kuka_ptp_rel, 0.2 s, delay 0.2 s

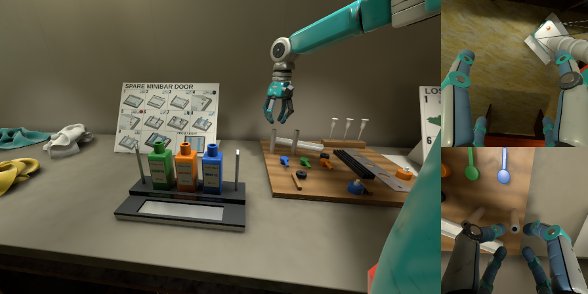R joints 61 90 -77 70 105 -74 -6, 424 -639 952, 1 1 -100, 100 -4 1, 36, tips 0 -25 123, 24 0 123, 0 24 123, -25 0 123. L joints 89 78 -44 113 -60 115 -25, 347 300 1224, 0 0 -100, 0 -100 0, 126, tips 0 73 123, 73 0 123, 0 -73 123, -73 0 123. Torso joints 475. Base. Head -46 23. Camera 141 -66 1104, 64 -66 -39, -72 -70 0

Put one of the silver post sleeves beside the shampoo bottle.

R: PTP_REL {A1 -1.56, A2 -1.29, A3 -0.13, A4 -0.81, A5 -0.10, A6 1.82, A7 -0.16}
L: PTP_REL {A1 -0.02, A2 0.06, A3 0.03, A4 0.04, A5 0.02, A6 -0.01, A7 -0.01}
